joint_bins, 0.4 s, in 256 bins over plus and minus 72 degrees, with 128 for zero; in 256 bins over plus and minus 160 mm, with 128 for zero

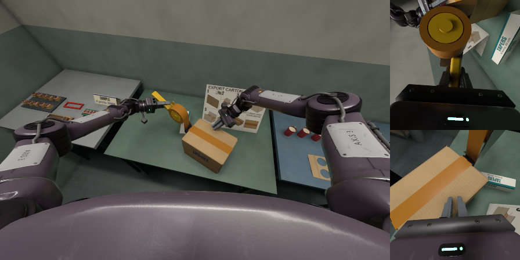R joints 79 26 -118 55 -40 47 -154, 552 -104 209, -20 62 -76, 95 30 0, 11. L joints 61 42 -98 53 8 51 137, 658 176 282, 38 -89 -26, 23 36 -90, 22. Torso joints 908. Base. Camera 125 3 846, 54 1 -84, 2 -100 0

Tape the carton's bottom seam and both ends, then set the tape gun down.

128 128 128 128 128 128 128 26 125 125 129 124 129 129 126 1 128 128 128 128
